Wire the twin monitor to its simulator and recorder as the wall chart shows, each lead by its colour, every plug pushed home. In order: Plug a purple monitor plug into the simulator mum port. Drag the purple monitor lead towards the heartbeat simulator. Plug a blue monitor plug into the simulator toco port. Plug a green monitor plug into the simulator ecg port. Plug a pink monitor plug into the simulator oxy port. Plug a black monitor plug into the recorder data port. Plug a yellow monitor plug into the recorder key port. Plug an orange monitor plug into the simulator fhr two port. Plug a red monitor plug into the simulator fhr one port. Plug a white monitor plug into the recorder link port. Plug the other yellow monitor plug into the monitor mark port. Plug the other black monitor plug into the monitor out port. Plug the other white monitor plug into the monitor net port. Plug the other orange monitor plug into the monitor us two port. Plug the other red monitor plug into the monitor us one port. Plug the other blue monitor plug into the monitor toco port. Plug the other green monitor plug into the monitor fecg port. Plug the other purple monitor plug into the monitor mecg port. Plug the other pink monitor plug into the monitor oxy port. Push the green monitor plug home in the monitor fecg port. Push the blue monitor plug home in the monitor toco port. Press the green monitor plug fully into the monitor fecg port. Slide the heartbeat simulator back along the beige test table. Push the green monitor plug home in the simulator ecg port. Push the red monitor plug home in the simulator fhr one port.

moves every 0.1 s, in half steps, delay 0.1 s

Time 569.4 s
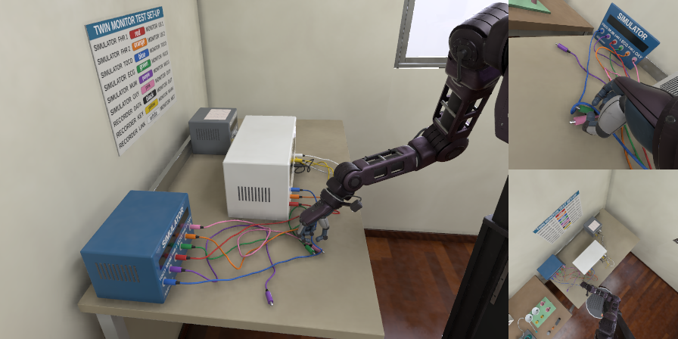C530 R532662427501598483401500489005t514526590i515551592m505536562r492534555l482532550e618602453

Ri500495500
Ri500495500
Ri501495499
Ri501495499
Ri501495499
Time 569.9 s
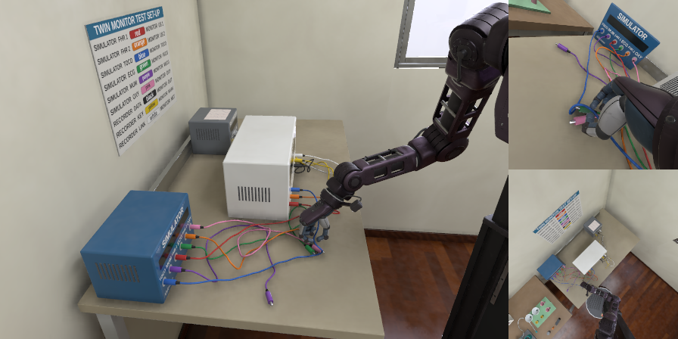C530 R532662427501598483401500489004t514523590i516544592m505536562r492534555l482532550e618602453

Ri500498499
Rt500504499i500498498
Rt500504500i500498499
Rt500504501
Rt500505501
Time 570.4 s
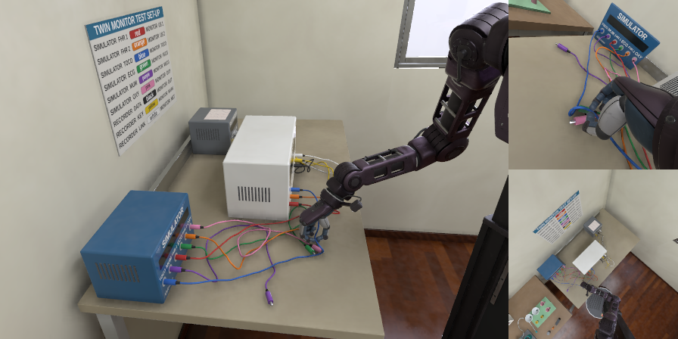C530 R532662427501598483401500489000t514526590i516540591m505536562r492534555l482532550e618602453

Rt500506500
Rt500507500
Rt501504498
Rt502507496i502493495m500500499r500500499l501501499
Rt502511493i502489492m500500497r500500497l501500498
Rt502512493i503489492l501500498
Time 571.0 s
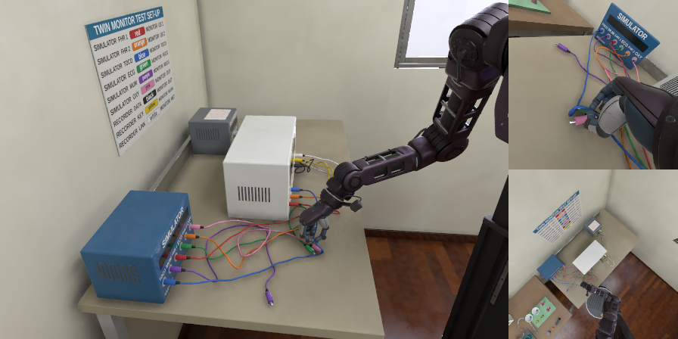C530 R532662427501598483401500489000t514529591i516541592m505536561r492534555l482533549e618602453

R500500490m500500497l500500498
R500500476m500500497r500500498l500500498
R495498465501500498500r500500498
R488494462m500500497r500500498l501501498
R473490469503500500500r500500498
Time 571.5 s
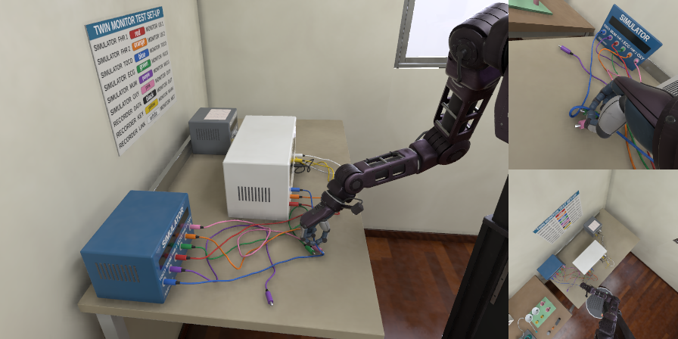C530 R532661423502599483401500489000t514529591i516541591m505536557r492534551l482533546e617604449

R456486483504500501500m500500498r500500498l500500498
R446486501504500501500m500500498r500500498l500500498
R442490516504500501500m500501498r500501498
R445496525504500501500l500501499
R450500533506500502500m500501499
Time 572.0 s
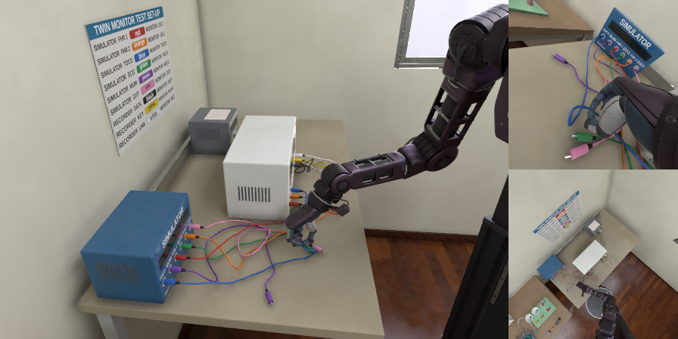C530 R520659423502599486401500489000t514529591i516541591m505537553r492535548l482534543e605605448

R453504538504500501500r499501499
R456508538504500501500l500501500
R466516530
R479524519r500501499
R492522511
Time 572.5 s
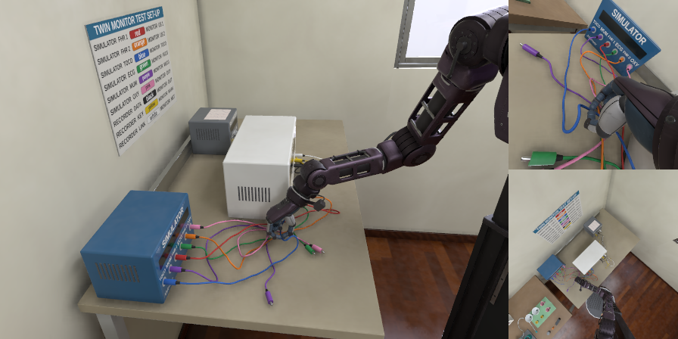C530 R509662431502599489401500489000t514529591i516541591m505538553r491536547l482535543e595603451

R498510503
hold
R501500498
hold
Rt502510495i502492494r500500501
Rt501503498i500502498m500499504l501499503
Rt500494500i498513500m500499508r500498504l501497504
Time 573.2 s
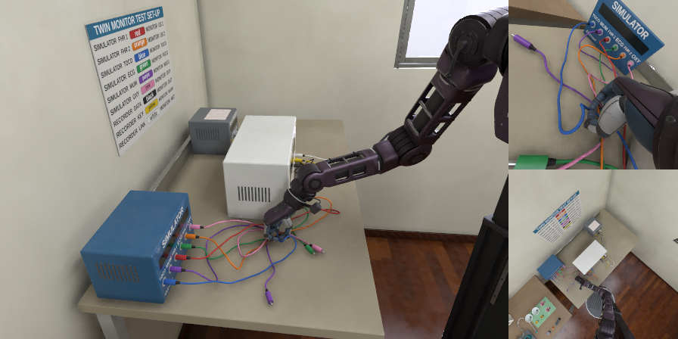C530 R508664432501599489401500489000t514529591i516541591m505538553r491536547l482535543e595603451

Rt500491500i498517500m500499505r500498507l500499503
Rt500489501i498516501l500500502
Rt500495500i499507500m500500502l500500501
Rm500500503r500500502l500500501
Ri500499500m500500503l500500501
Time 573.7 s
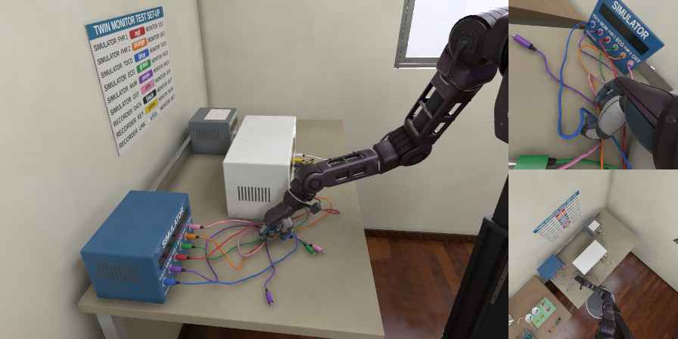C530 R508664432501599489401500489016t514520591i514559591m505536560r492534554l482533547e595603451

Rl500500501
Rl500500501
Rl500500501
hold
Rl501500501
R500488497
R498470499
R507456497497494498500
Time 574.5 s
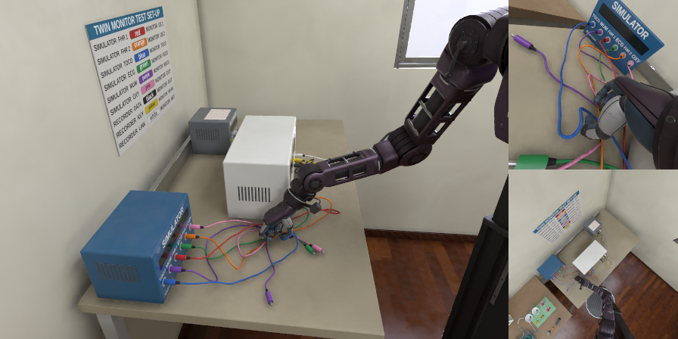C530 R508662432501599489401500489015t514520591i514559591m505536562r492534555l482533550e595603451

R528454495489482495500e515482540
R552466493481468492500
R570488491474458491500
R579504490471454489500
R579512490469454488500
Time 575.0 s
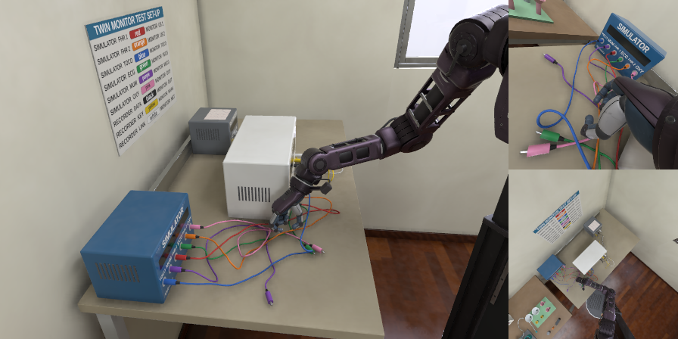C530 R520655431511597477406502466015t514520591i514559591m505536562r492534556l482533550e600595465

R567510489473462490500
R551506490479470492500
R533502492486480495500
R515502496
hold
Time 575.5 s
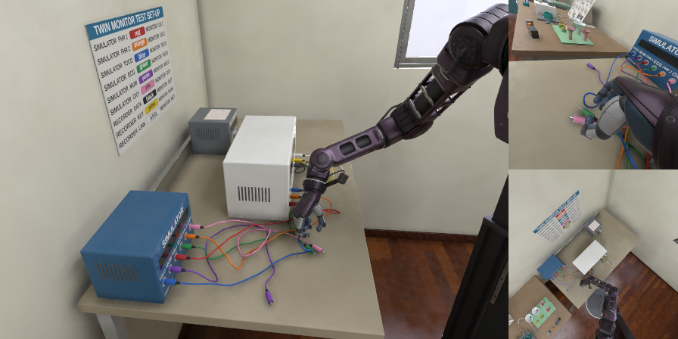C530 R534656429525590465419500441015t514520591i514559591m505536562r492534556l482533550e601593468

hold
hold
R505510493501492498500t501505500i501495500
R511524488501486498500
R514534483500482500500
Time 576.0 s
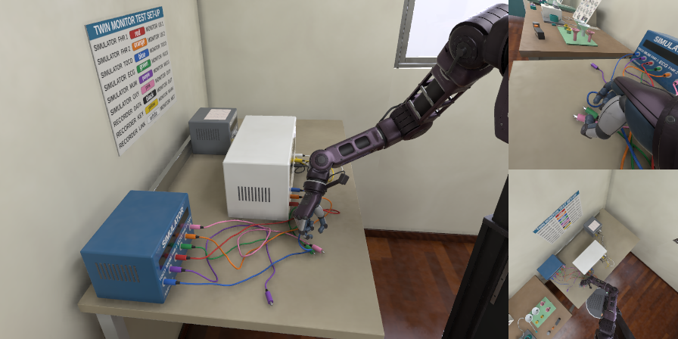C530 R535659428528590466422500437010t515523591i515555591m505536562r492534556l482533550e600594467

R514538483500482500500t500499500i500499500
R512536486498488499500t500502498i500497498m500500499r500500499l500500499
R507532493500494500500t500499500i500499500m499500500r500499500l500499500
R502526497t500503499i501495499m500500499r500500499l500500499
R501522498t500501500i500500501m500500501r500500501l500500501
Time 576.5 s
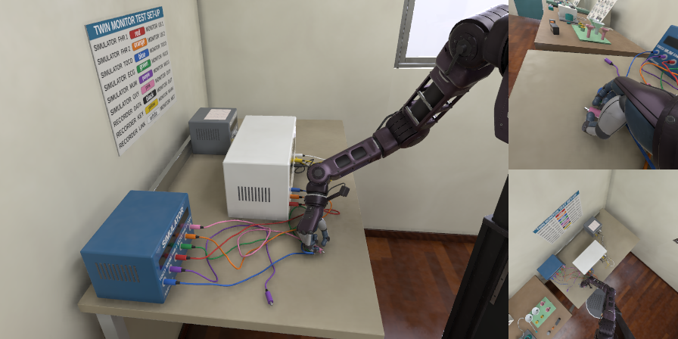C530 R538668426530590468428500430007t515525590i515552591m505536562r492533555l482533549e597597462

R501514498501500498500t500501501i500501501r500500501
Ri499503501
hold
hold
R506506499i499502501
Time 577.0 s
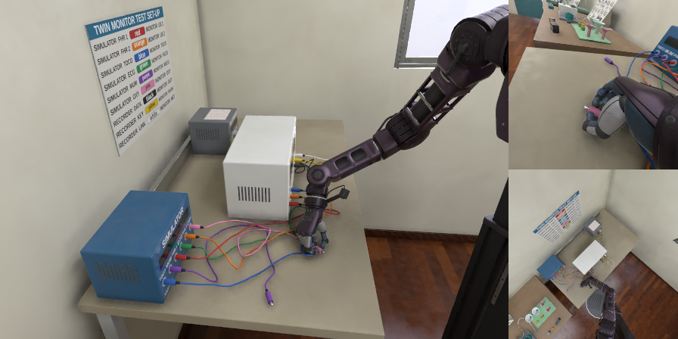C530 R537668425529590469428499430006t515526591i515552591m505536563r491534555l482533550e596597462

R507500500
R508500503i499502501
R510504507
R511508508r500501501
R511514508
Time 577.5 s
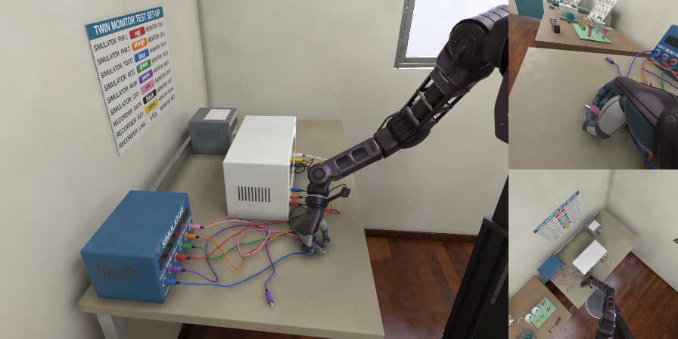C530 R539668427530590469429500430007t515526591i514554592m505536563r491534556l482533550e598597463

R508514506
Rr501500499
Ri500499500
hold
Ri500499499
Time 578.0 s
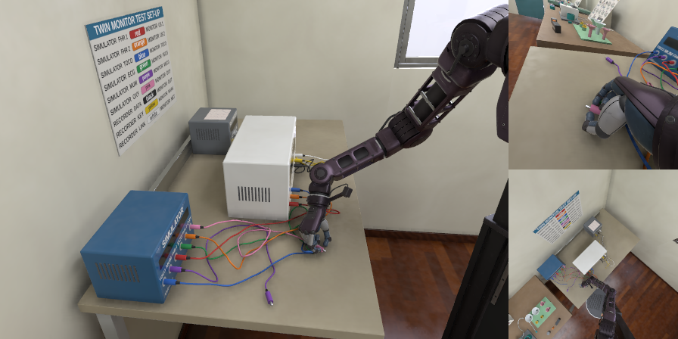C530 R539668427529591469429499430007t515526591i514554592m505536563r491534556l482533550e598597463

Ri500499499
R503514502i500499499r501499499
Ri500499500
R502508501i500499500
R498504499r501500500
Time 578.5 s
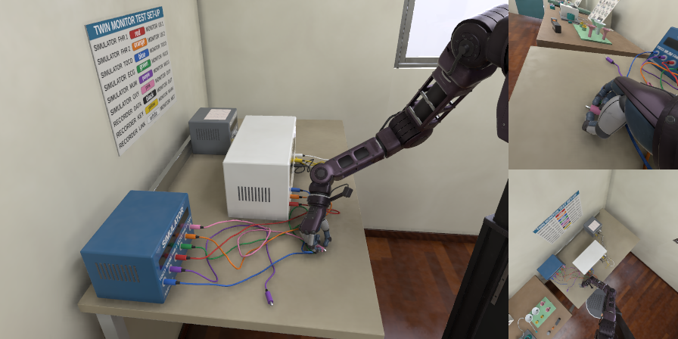C530 R539668427529591469429499430006t515526591i515553591m505536563r492533555l482533550e598597463

R498502499
hold
Rr500501500
hold
hold
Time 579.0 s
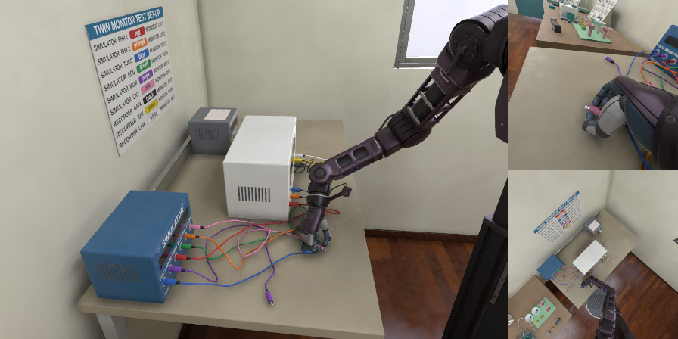C530 R539667427530590469428500430006t515526591i515553591m505536563r492534555l482533550e598596463

Rt500504499i501495500
hold
Rt500504500i500495500r499500501
Rt499500500
Rt500501499i500497499m500500499
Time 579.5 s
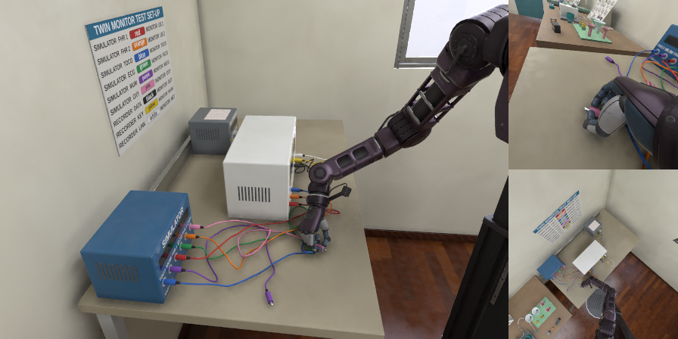C530 R539667427530590469428500430002t514528591i515550592m505536563r491534555l482533550e598596463

Rt501505497i501493497m500500498r500500498l500500498
Rt501508496i501492495m500500497l501500498
Rm500500497r500500497
Rt501509496i502492496m500500497l501500498
Rm500500497r500500498
